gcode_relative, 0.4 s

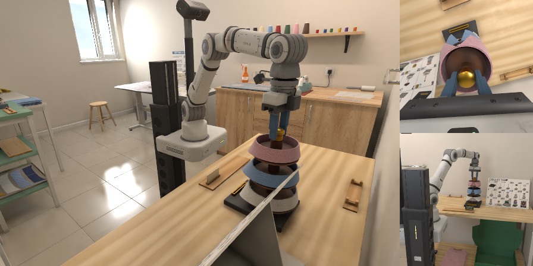R 604 -302 268, -1 1 -100, 28 96 0, 35. Base. Camera 774 -897 500, -56 74 -36, 80 59 -3

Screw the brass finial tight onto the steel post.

G91 G1 X0.6 Y0.5 Z0.0 A0.0 B0.0 C0.0 S49.9
